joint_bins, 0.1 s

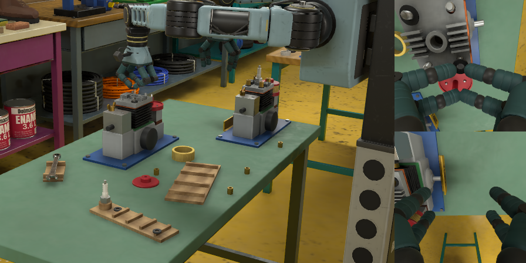R joints 94 36 -93 96 92 -89 56, 491 -127 208, 0 -1 -100, 100 7 0, 75, tips 19 -45 131, 19 46 131, -19 46 131, -19 -45 131. L joints 92 28 -99 65 -85 83 31, 589 184 168, 0 0 -100, 100 -10 0, 7, tips 19 12 109, 19 -12 108, -19 -6 108, -19 6 108. Torso joints 710. Base. Camera -489 1617 648, 49 -81 -32, -85 -53 3

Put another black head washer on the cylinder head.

128 128 128 128 128 128 128 169 128 128 128 128 128 128 128 128 128 128 128 128 127 128 128 128 128 127 128 0 128 128 128 128 128 128 128 128 128 128 128 128 128 128 128 128
